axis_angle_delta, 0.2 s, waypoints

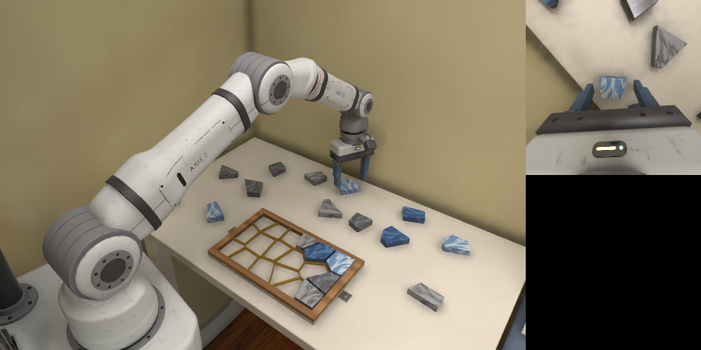R 757 66 46, -3 -7 -100, -95 30 1, 73. Camera -22 -525 729, 51 64 -57, 77 -64 -3

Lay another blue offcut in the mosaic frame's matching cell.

position: 0.0 0.0 -0.3
